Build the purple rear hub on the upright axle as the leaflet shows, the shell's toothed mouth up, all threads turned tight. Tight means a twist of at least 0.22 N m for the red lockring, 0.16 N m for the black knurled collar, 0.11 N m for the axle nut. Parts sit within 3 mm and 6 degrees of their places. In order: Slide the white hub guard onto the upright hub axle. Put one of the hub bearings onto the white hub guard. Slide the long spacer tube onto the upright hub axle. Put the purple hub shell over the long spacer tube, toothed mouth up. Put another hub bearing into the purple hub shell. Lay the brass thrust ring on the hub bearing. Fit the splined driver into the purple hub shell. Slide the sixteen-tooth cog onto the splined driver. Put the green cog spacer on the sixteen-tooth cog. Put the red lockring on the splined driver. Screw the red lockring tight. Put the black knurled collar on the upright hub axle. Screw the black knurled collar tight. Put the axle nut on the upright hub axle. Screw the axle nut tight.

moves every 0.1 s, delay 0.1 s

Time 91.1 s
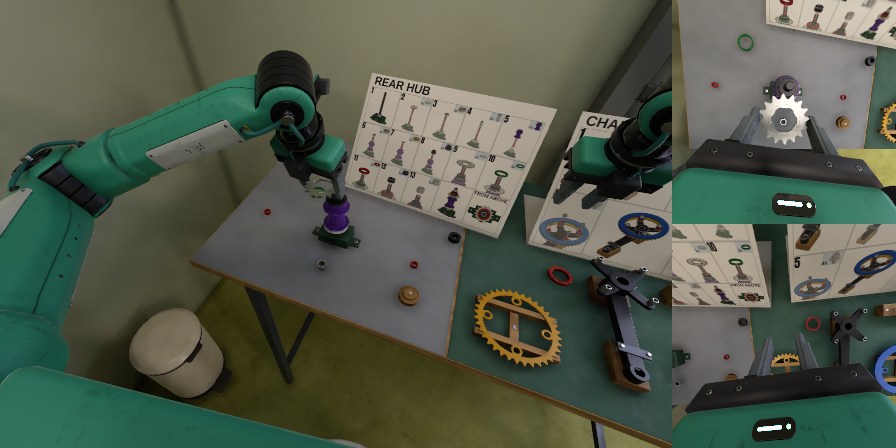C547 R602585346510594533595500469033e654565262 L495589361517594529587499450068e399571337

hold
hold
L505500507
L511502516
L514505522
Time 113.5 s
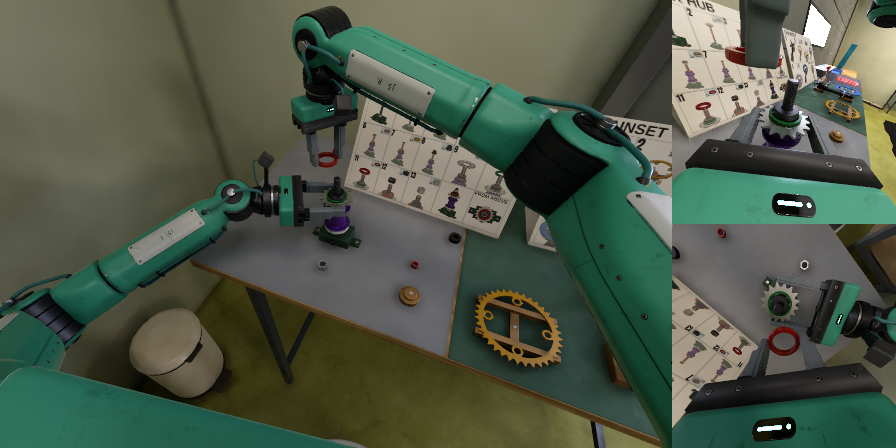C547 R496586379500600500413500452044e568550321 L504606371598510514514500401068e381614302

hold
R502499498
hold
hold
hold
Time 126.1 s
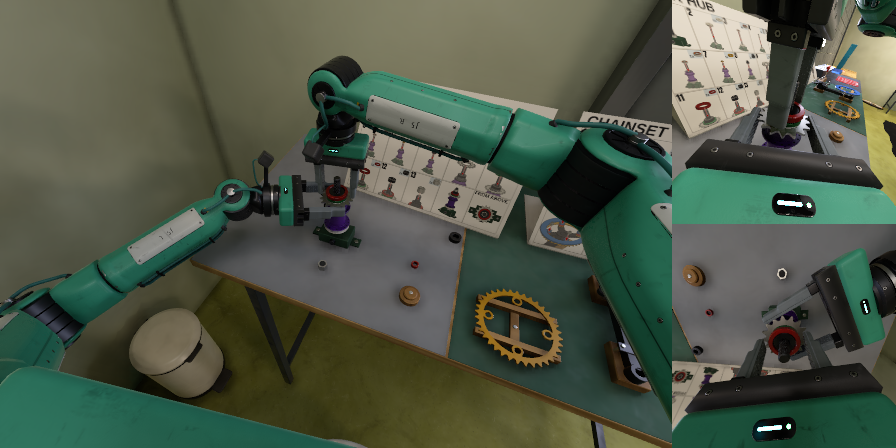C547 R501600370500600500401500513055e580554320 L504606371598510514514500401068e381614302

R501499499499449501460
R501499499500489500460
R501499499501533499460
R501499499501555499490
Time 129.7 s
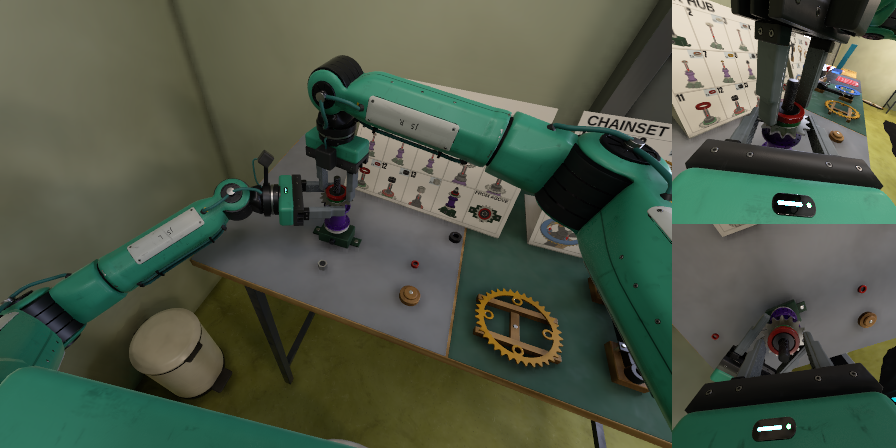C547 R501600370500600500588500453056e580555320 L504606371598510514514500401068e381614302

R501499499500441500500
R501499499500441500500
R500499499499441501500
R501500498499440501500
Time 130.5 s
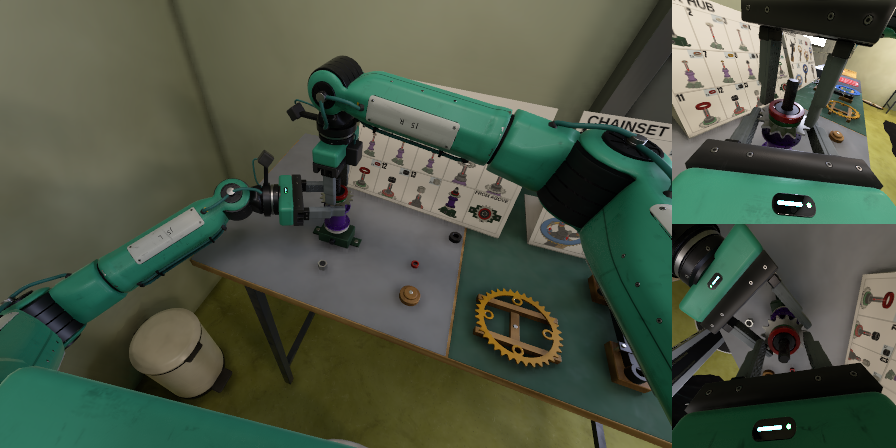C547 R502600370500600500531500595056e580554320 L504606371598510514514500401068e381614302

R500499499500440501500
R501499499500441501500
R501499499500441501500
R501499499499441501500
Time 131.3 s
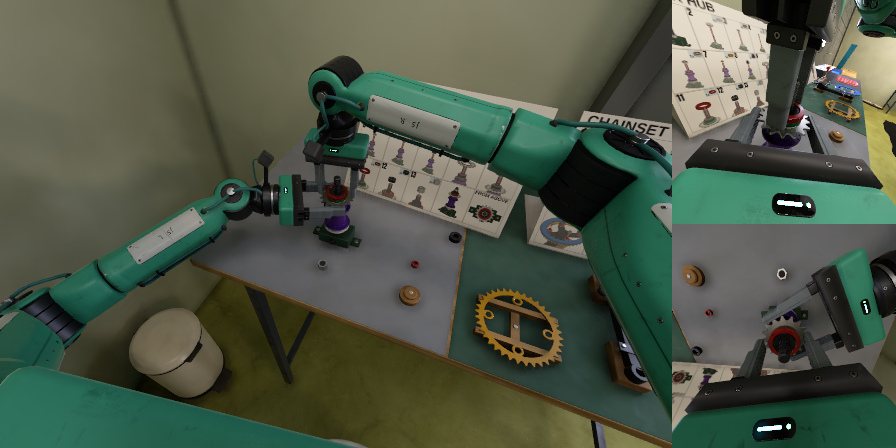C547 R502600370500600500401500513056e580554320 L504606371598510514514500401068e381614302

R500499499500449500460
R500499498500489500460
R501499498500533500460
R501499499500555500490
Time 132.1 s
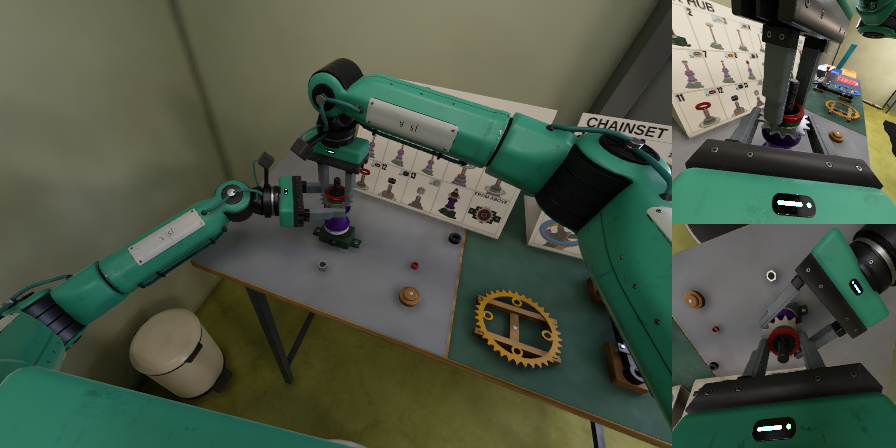C547 R501601370500600500417500556044e580556320 L504607371598510514514500401068e381614302

R501499499500559499500
R501499498500559499500
R501499498500559499500
R501499498500559499500
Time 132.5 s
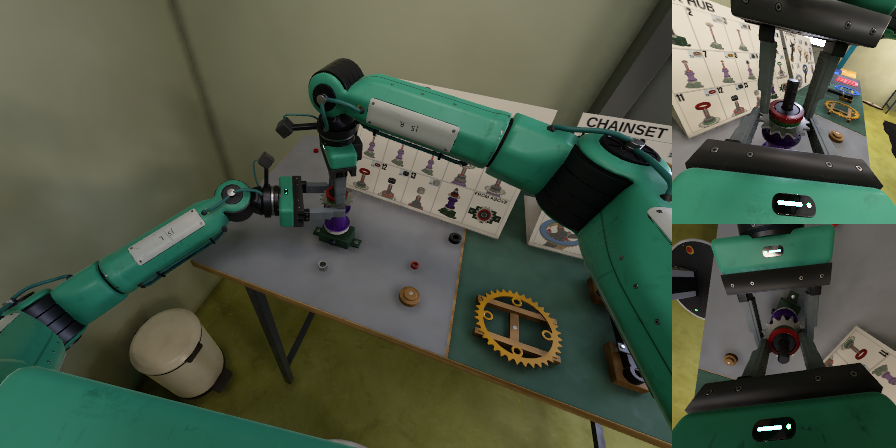C547 R501601370499600500490500599044e580556320 L504606371598510514514500401068e381614302

R501499498500560499500
R501499498500560499500
R501499498499559499500
R501499498499559499500
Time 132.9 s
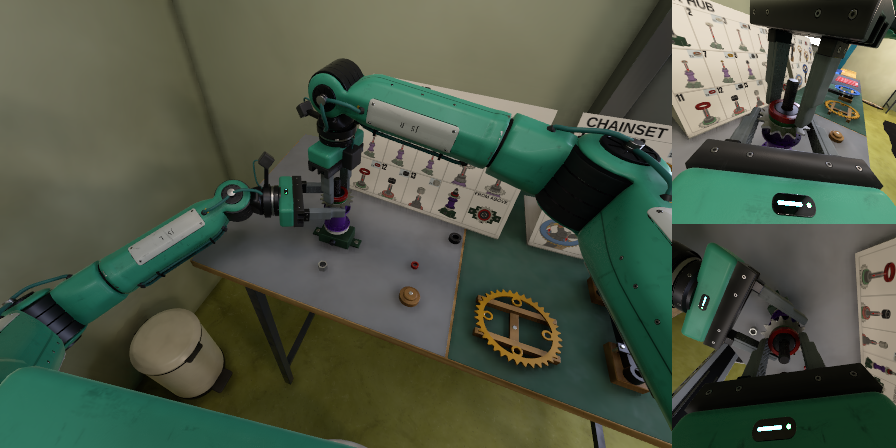C547 R501601370500600500570500572044e580556320 L504606371598510514514500401068e381614302

R501499498500559499500
R501499498500559499500
R501499498500560499500e498505500
R501499498500559499500
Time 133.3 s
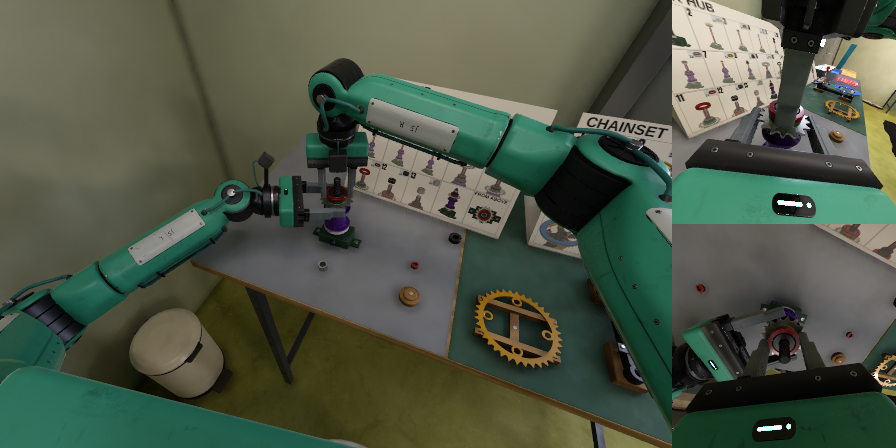C547 R501601370500600499600500493044e580556320 L504606371598510514514500401068e381614302

R501499498500560498500
R501499498500559498500
R501499498500559498500
R501499498500559499500
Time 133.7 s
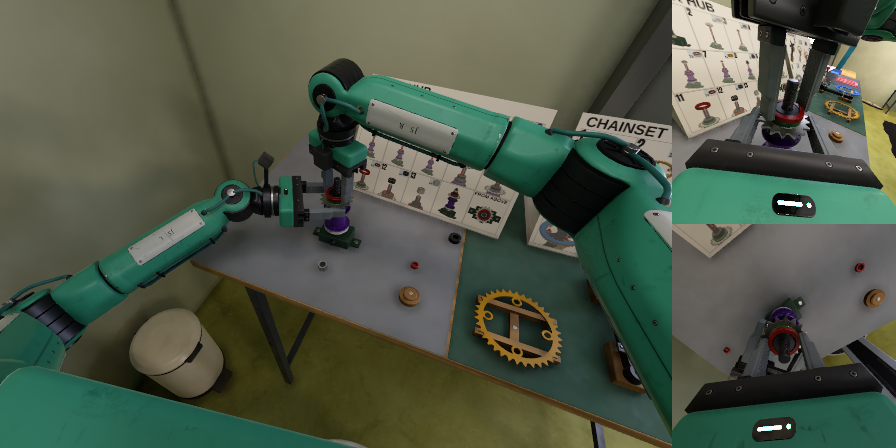C547 R501601370500600500559500419044e580557320 L504606371598510514514500401068e381614302

R501499498500556499500
R501499498500536499500
R501499499500500500500 L501499499500500500500
hold
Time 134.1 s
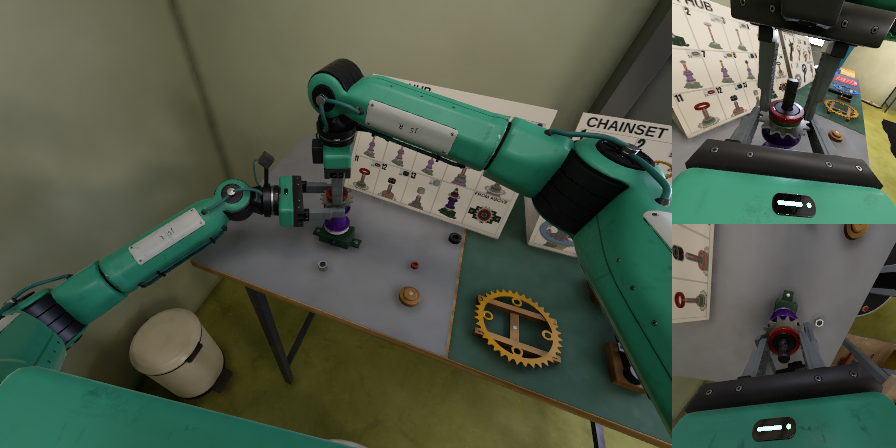C547 R501601370500600500501500400044e580557320 L504606371599511513513500401068e381614302

R501499498
hold
hold
R501499498500500500500
R501499498500504500500
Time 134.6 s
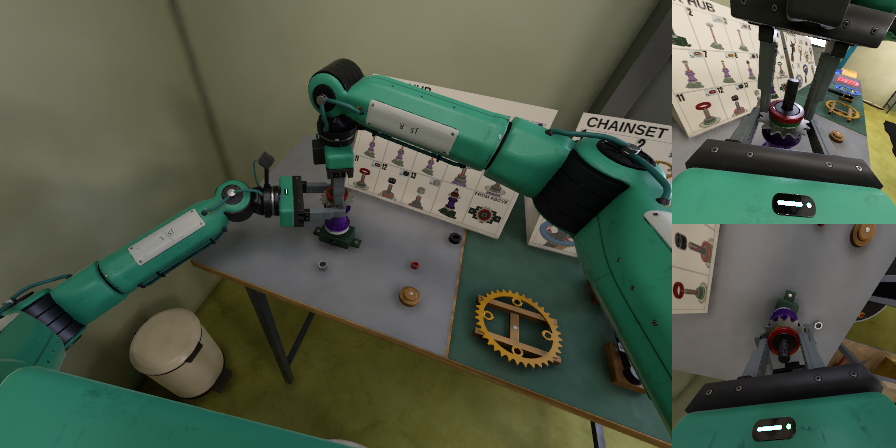C547 R502601370500600500510500400044e580557320 L504606371598510514514500401067e381614302

R501499498500510500500
R501499499500514500500
R501499499500515500500
R501499499500515500500
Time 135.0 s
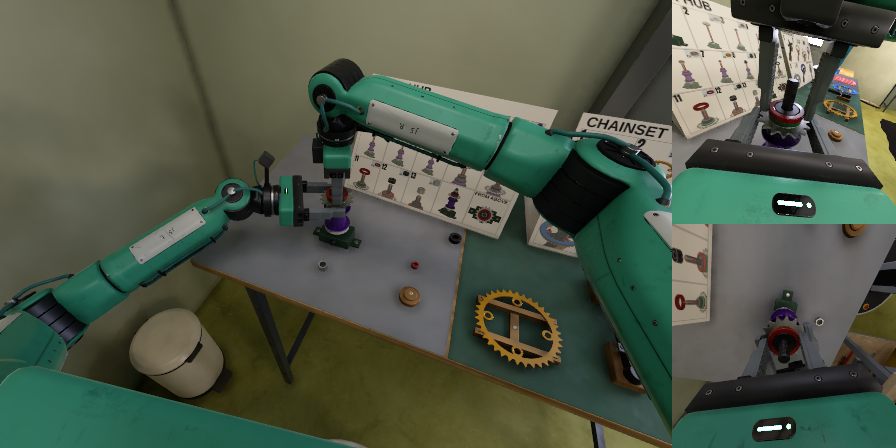C547 R502601370500600500496500400044e580557320 L504606371599510512512500401067e381615302

R501499499500514500500
R501499499501509500500
R500499499501505500500
hold
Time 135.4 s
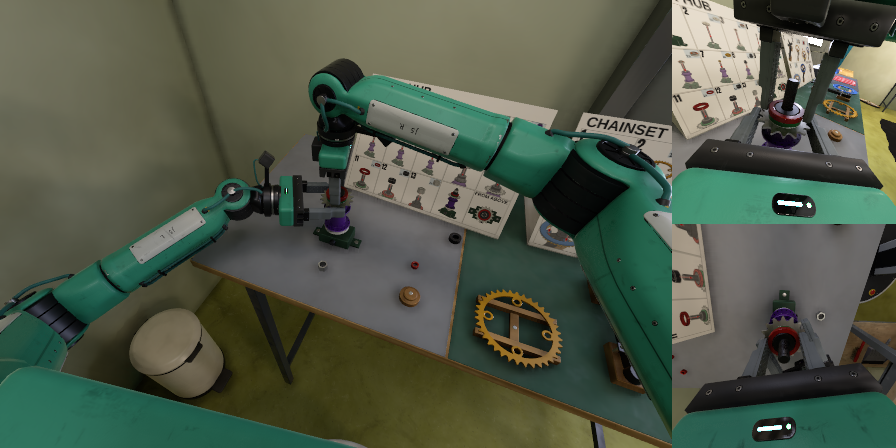C547 R502601370500600500482500402044e580558320 L504606371599510512512500401067e382615302

hold
R501499498500501500514 L500499499500498500519
hold
hold
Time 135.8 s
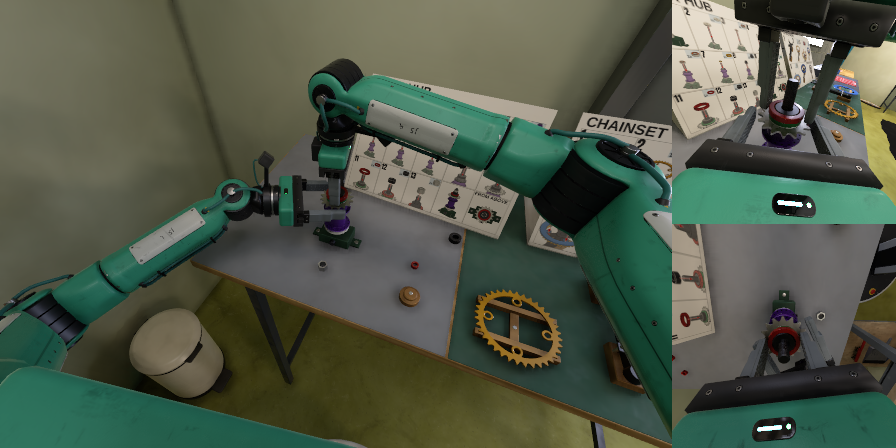C547 R502601370500600500482500402057e580558320 L504606371599510513513500401086e381615302

hold
R501497499500499500500 L499498498
R505485499500493500500 L488494497500499501500
R511474499500485500500 L473489497500497503500
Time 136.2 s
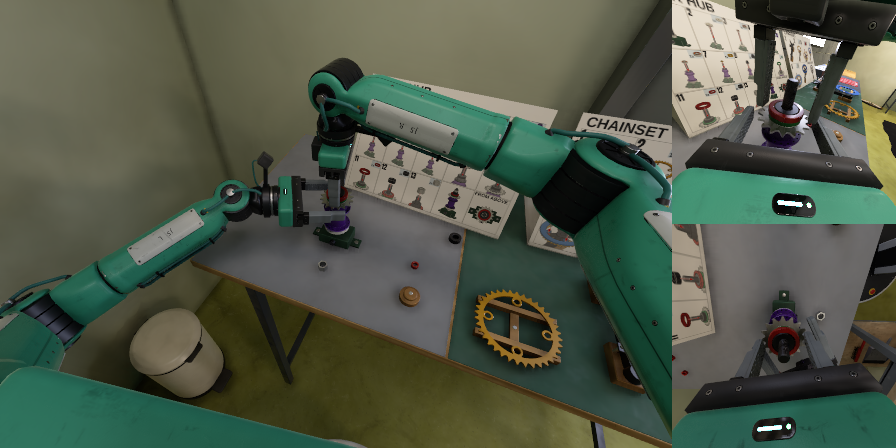C547 R502601370500600500483500401058e580557320 L503606371598510514514500401086e381614302

R520475498500470501500 L461483498499493506500
R527484497500457501497 L455479500498488509500
R530494498500455500500 L457478504497483512500
R529500498500457500500 L460478507495480514500
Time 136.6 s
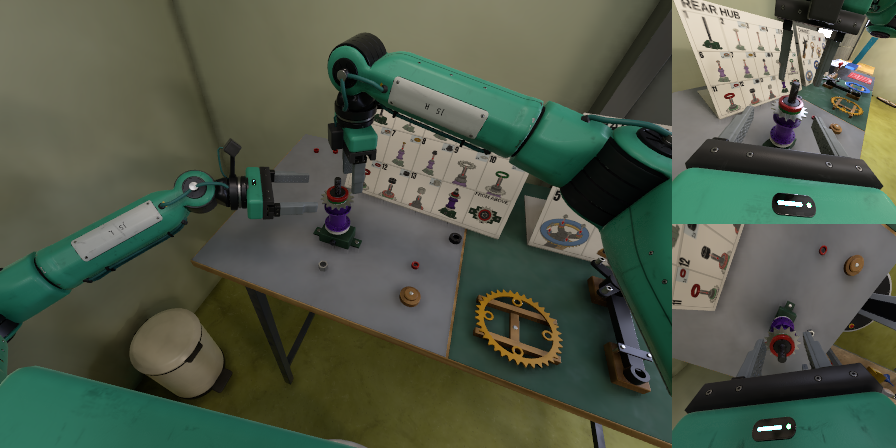C547 R511592370500600500531500405055e587553319 L486599371594521527527500404086e367601297

R525503498500461500500 L463478507494479514500
R522505498500466501500 L468480507493479513500e486467493
R520505498500469500500 L471482508492479513500e496488498
R521506499500468500500 L469483510490476513500
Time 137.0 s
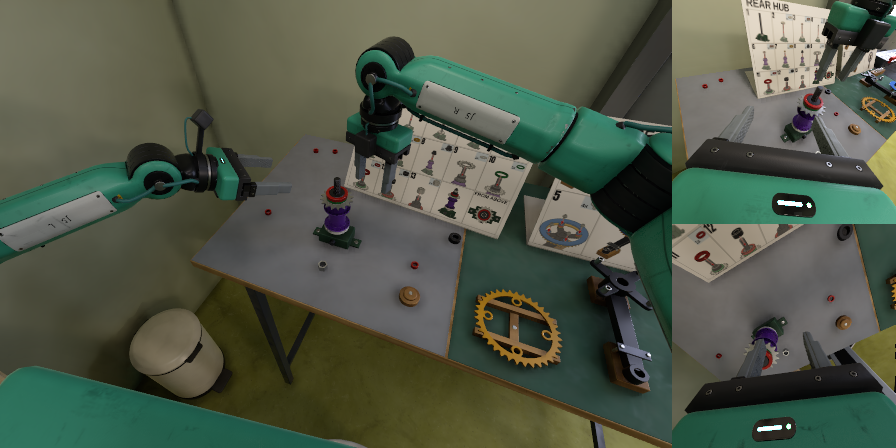C547 R521594370500600500576501435055e595554316 L471591375576541550555500416086e354578293

R525509499499461500500 L459481512486470515500
R530512497499453500497 L448480512481464517500
R533513497500449501500 L442485511477460516500
R533514498500449501500 L440492510474460513500
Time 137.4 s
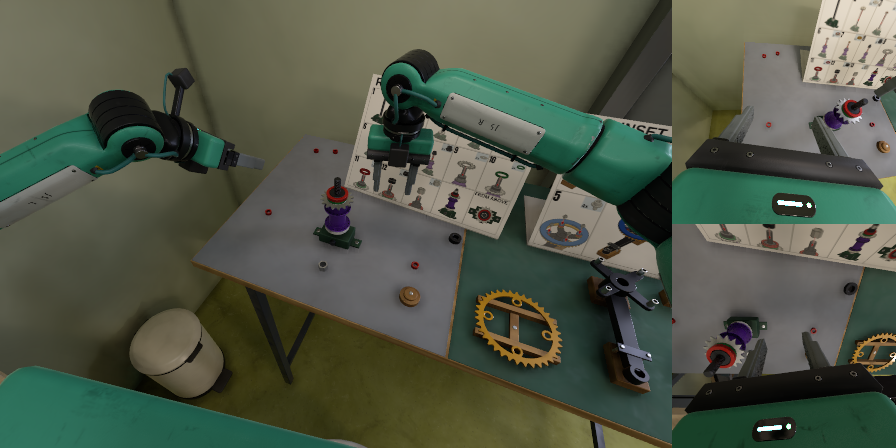C547 R532598369500600500600500490052e603556313 L451583380537567564586499450086e355574296

R532515498500449501500 L441499509473462508500
R531516498500449500500 L444504506474464505500
R532517497500449500500 L455507503479471503500
R533517497500449501497 L469505501485480501500
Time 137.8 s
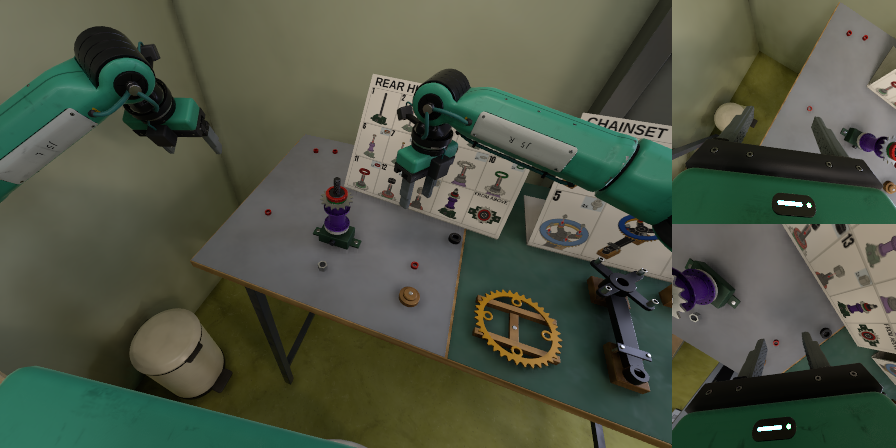C547 R545605369500600500579500561052e614559308 L427583383500590544600499502086e360572305

R533518497499449501500 L486502499492490500500
R532519497499449500500
R532521498500448501500 L501500499
R532523498500448501500
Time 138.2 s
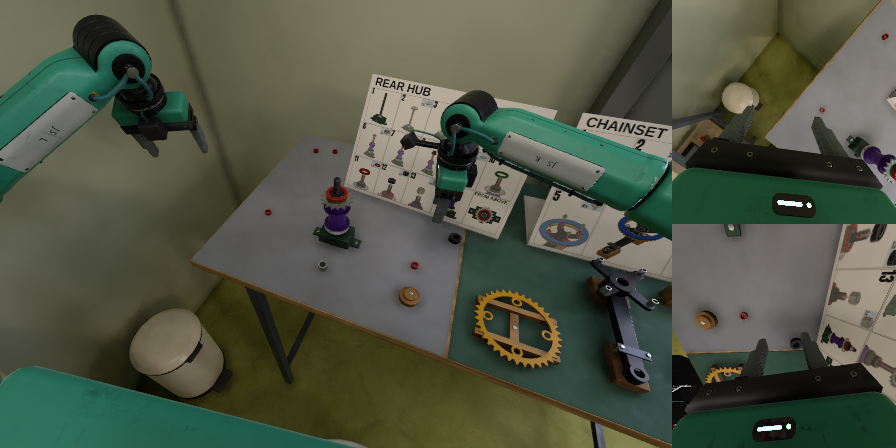C547 R558614368500600500516500599049e622563302 L421584384495594534599500515086e362571307

R532527498500449501500
R530530498500453500497
R522529498500466500497
R513524498500480500497
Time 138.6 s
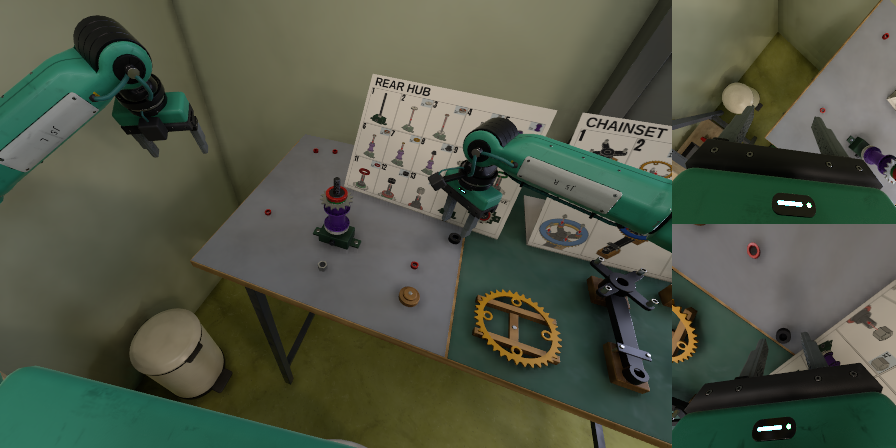C547 R571626368500600500449500586046e629567296 L421585384495594534599500515086e362571307

R505513498500491500500
hold
R500499499
hold
hold
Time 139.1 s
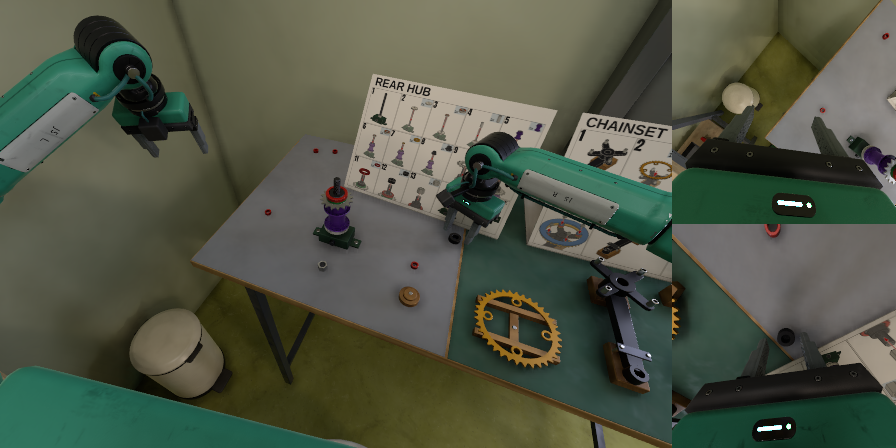C547 R573631368500600500438500579046e630570294 L421585384495594534599500515086e362571307

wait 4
L501498498
hold
hold
hold
R501501499
R501503499
R500505500
R500505500
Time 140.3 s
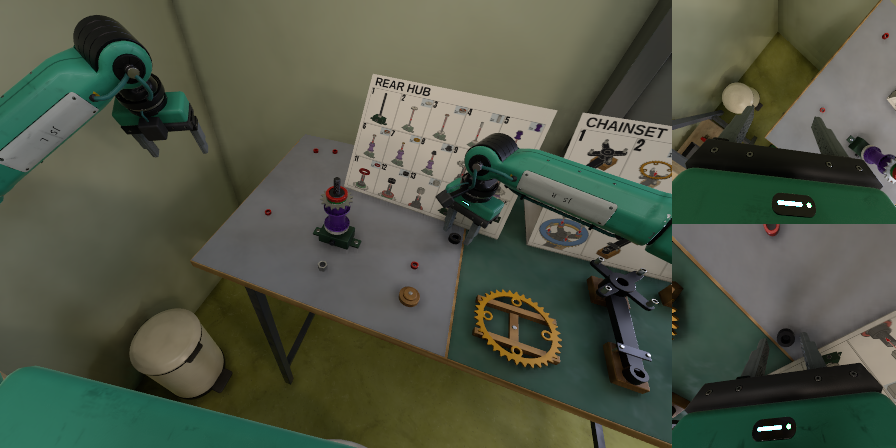C547 R573632368500600500439500579046e630570294 L421584384495594534599500515086e362571307

R501505500
R501505500
R501505500501500501500
R501505499
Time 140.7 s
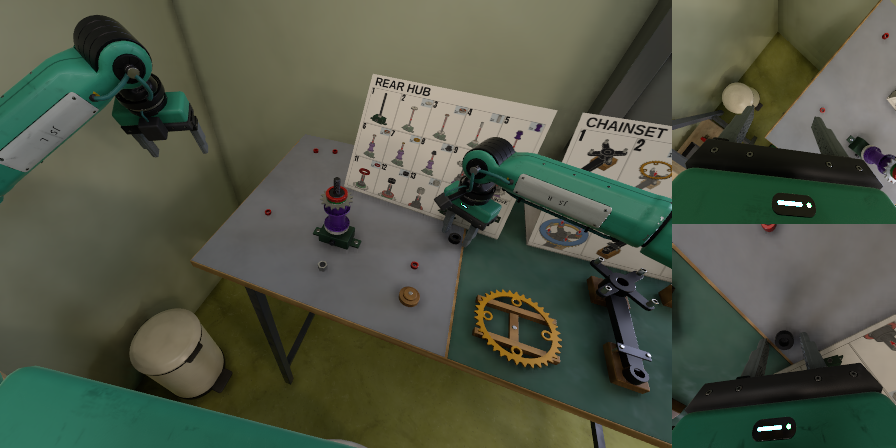C547 R573634369500600500439500579046e630571295 L421584384495594534599500515086e362571307

R501505499
R500505499
R500505499
R500505499
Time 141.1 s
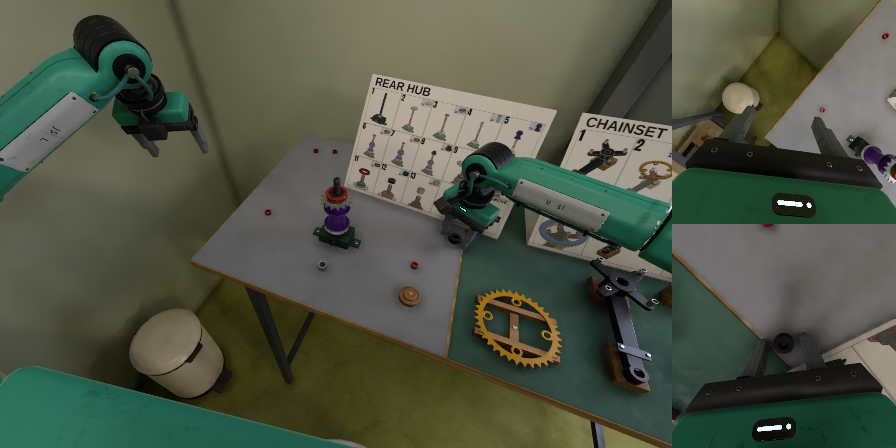C547 R573637369499600501439499579046e630573294 L421584384495594534599500515086e362571307

R501499499
hold
hold
R500499498
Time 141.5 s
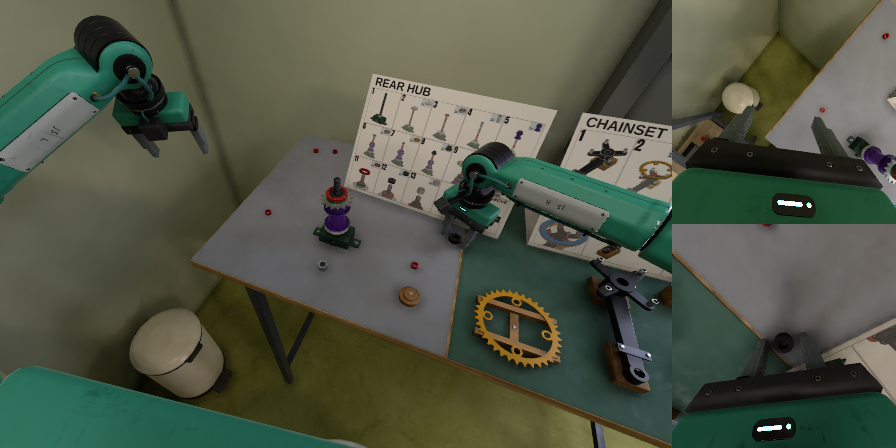C547 R573637369499600501439499579046e630573294 L421585384495594534599500515086e362571307

hold
hold
R501498499
R501497499500500500492
hold
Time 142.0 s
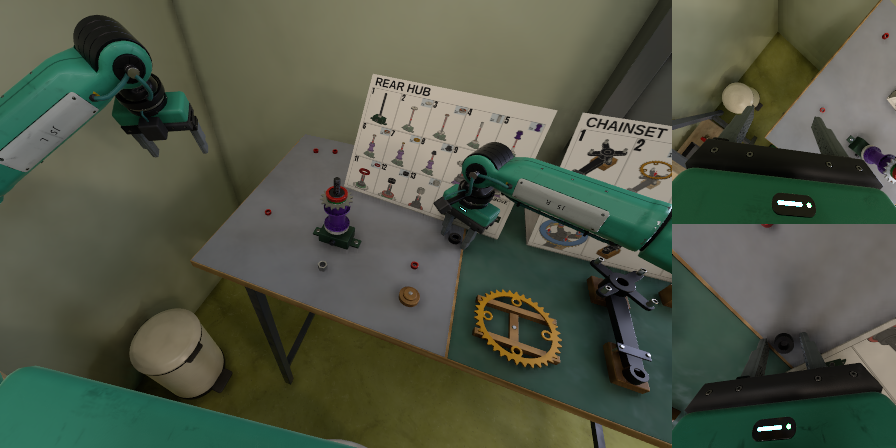C547 R573636369499600500439499579046e630573294 L421584384495594534599500515086e362571307

R500498499
hold
R500499499500500500462
hold
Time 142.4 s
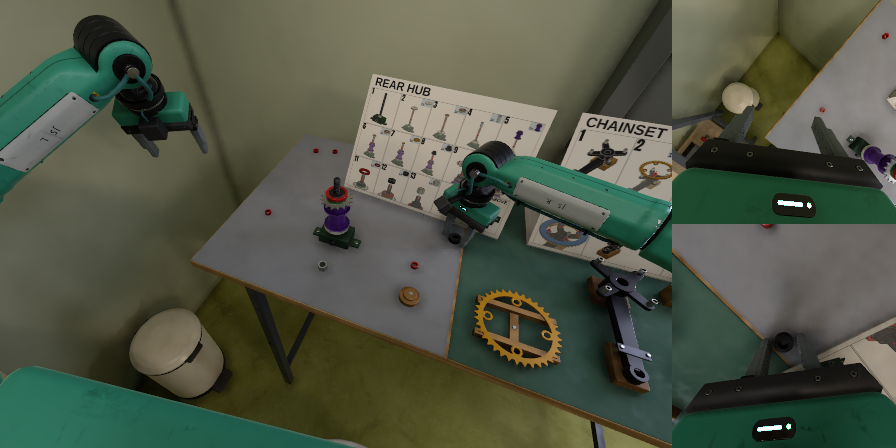C547 R573636369499600500439499579038e630572294 L421584384495594534599500515086e362571307

hold
hold
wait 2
R496485499501497500500
R489470501503494500500
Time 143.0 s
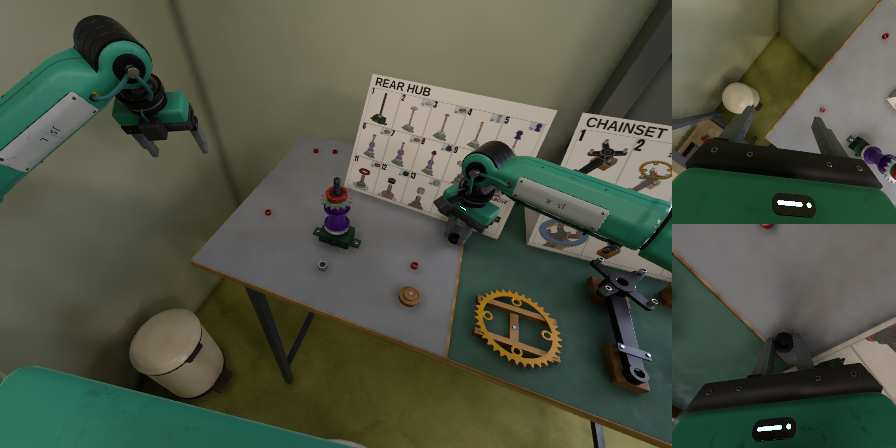C547 R573636369500600500438499579026e630572294 L421584384495594534599500515086e362571307

R478460504506488499500
R467458505509483499500
R460459507512479499500
R457462508514477499500
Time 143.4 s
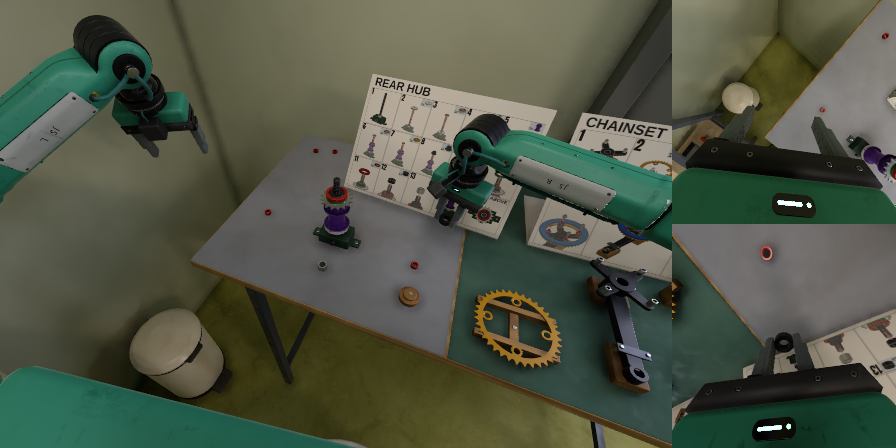C547 R562619371500599511424493564026e628566297 L421584384495594534599500515086e362571307

R456464508513476498500
R455465507510476498500
R453467506505476498500
R452468505501476497500
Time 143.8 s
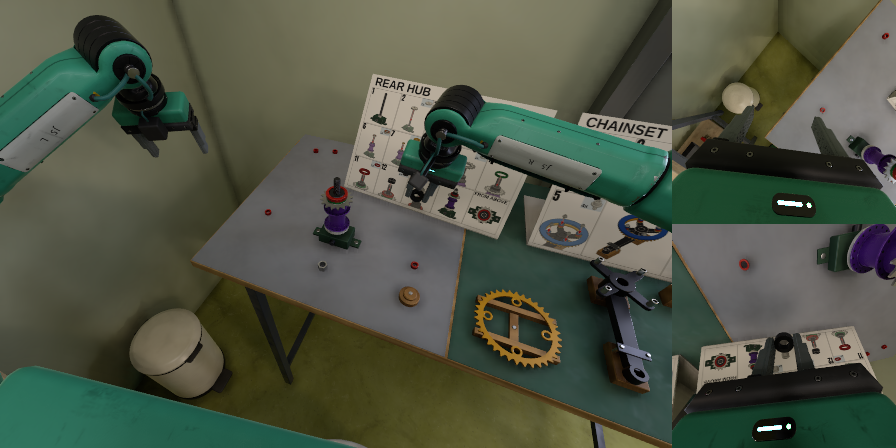C547 R543604375496596526406487532026e621559303 L421584384495594534599500515086e362571307

R452470504496475495500
R453470503492475494500
R452471502489475494500
R452473501489474494500
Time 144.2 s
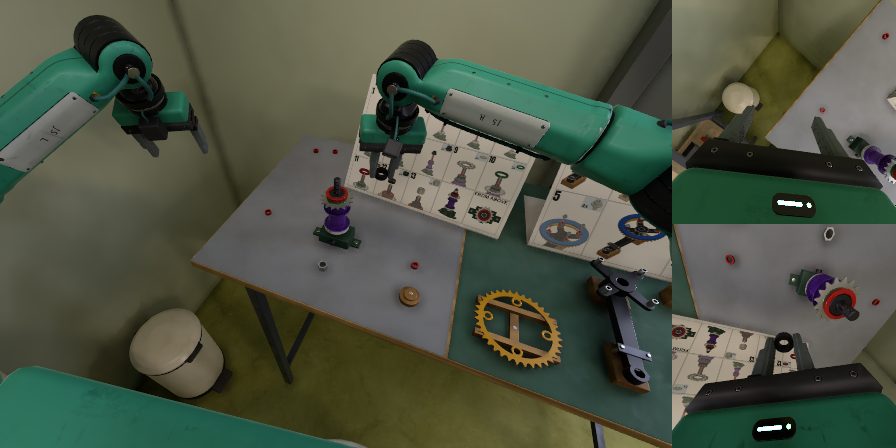C547 R522592377495598517400496497026e603551313 L421584384495594534599500515086e362571307

R450477502490473495500
R452483502492474496500
R463496502495479497500
R477507501498487499500
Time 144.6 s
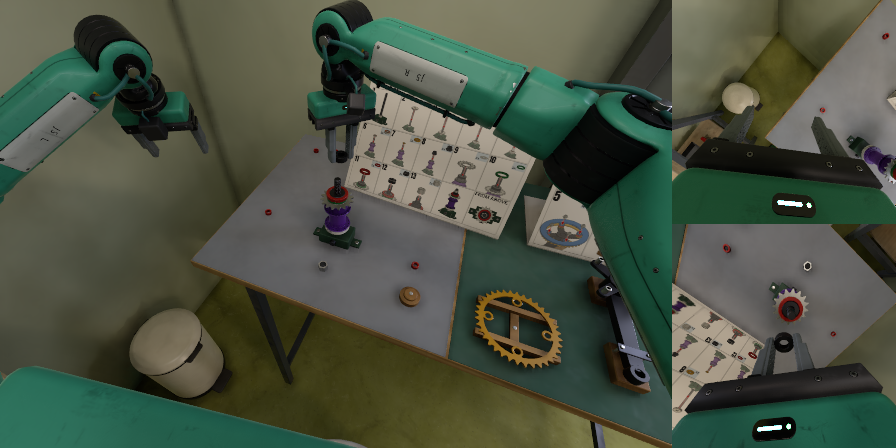C547 R501584378499600501409500460026e577544320 L421584384495594534599500515086e363571307

R491508500500494500500
hold
hold
hold
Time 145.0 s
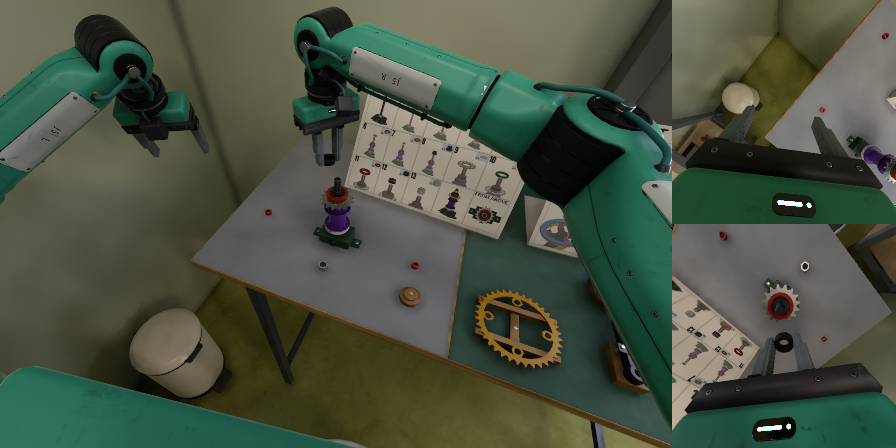C547 R497586378500600500412500452026e570545321 L421584384495594534599500515086e362571307

hold
hold
R506502488499500500500
R512504478
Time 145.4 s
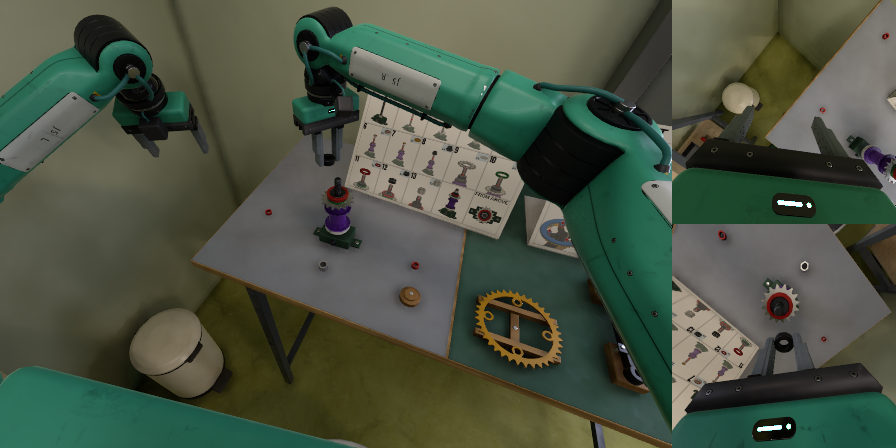C547 R497586378500600500412500452026e570545321 L421584384495594534599500515086e363571307

R514505477
R511506481
R505504489
hold
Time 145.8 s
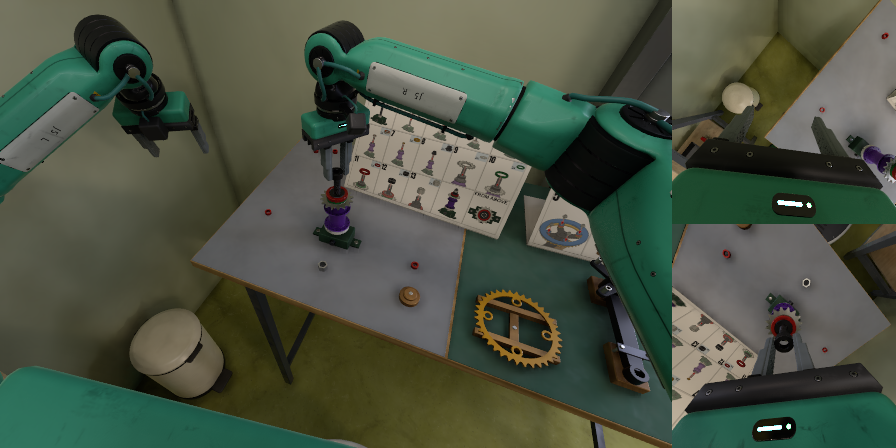C547 R501589370500600500412500452026e579547320 L421584384495594534599500515086e362571307

hold
hold
hold
R502501498
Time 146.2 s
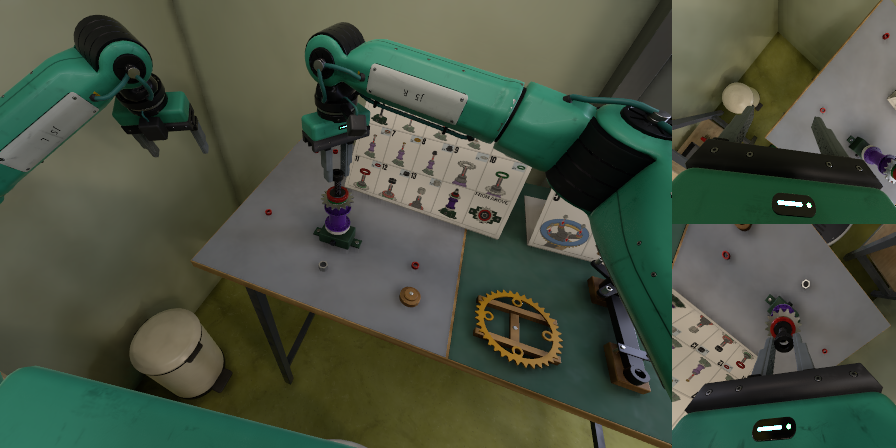C547 R501589370500600499412500452026e579547320 L421584384495594534599500515086e362571307

R501504498
R500505499
R500505499
R500507498
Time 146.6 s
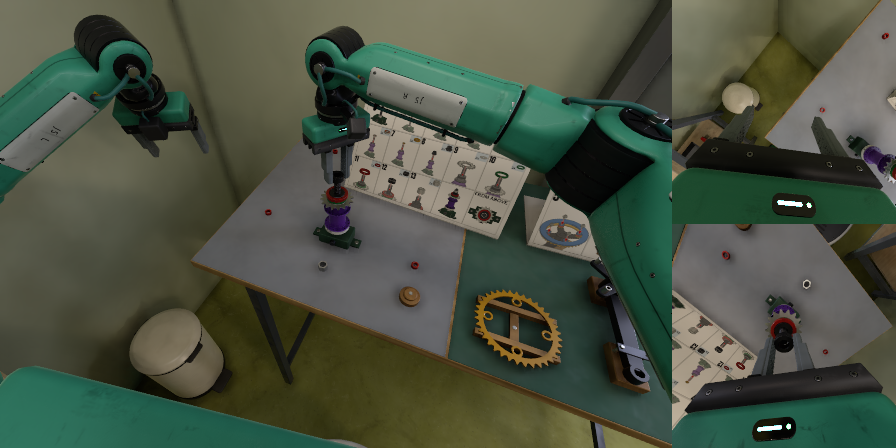C547 R501591370500600500412500452026e579548320 L421584384495594534599500515086e362571307

R501499499
hold
hold
hold
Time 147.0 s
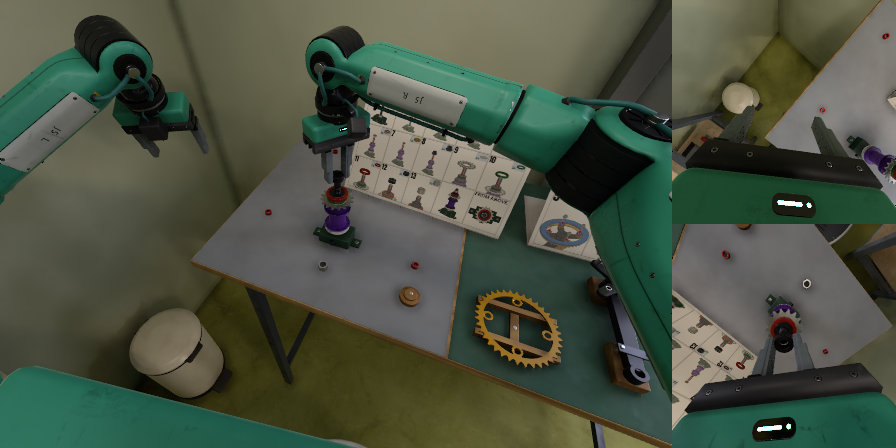C547 R501590370500600499412500452026e579548320 L421585384495594534599500515086e362571307

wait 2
R500499498
R500501498
R500502498
R500503498
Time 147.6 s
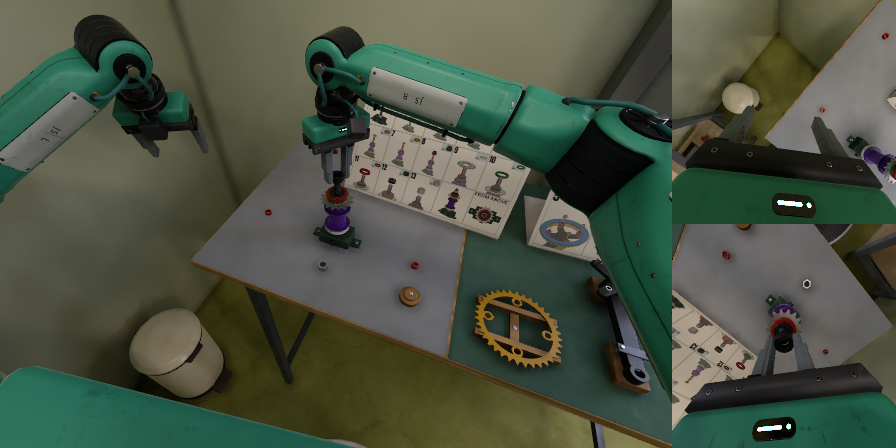C547 R501591370500600500412500452026e579548320 L421584384495594534599500515086e362571307

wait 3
R501503498
R500502498
R499502497
R498502498
R499503499
hold
